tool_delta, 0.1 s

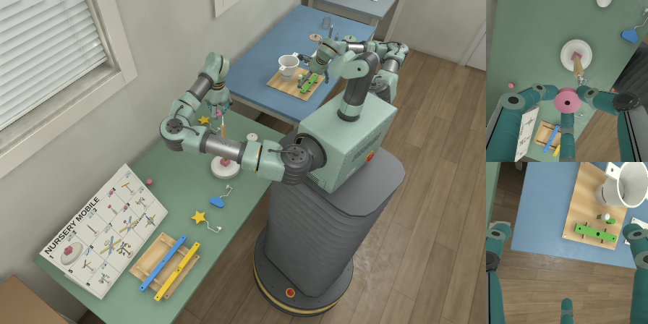R 334 1017 1324, -12 91 40, 72 -20 67, 142, tips 0 -82 147, 71 41 147, -71 41 147. L -100 921 967, -5 99 9, 94 2 35, 27, tips 0 22 146, 19 -10 146, -19 -10 146. Base. Camera 1298, 0 79 62, 100 0 0

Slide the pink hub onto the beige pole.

R500500500 L503520498496489500485t500489495i484509492m517508492 B500500500
